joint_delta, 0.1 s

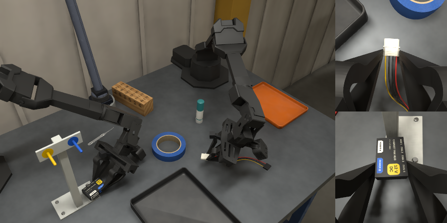R joints 64 41 80 -29 99 -30, 316 -174 27, 17 -73 -66, -98 -18 -5, 39. L joints 31 45 58 26 90 70, 446 137 52, -40 -26 -88, -66 75 8, 22. Camera 866 -344 777, -60 45 -66, 60 80 0

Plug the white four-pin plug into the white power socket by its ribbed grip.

R519472549462452480490 L520469532501468557490
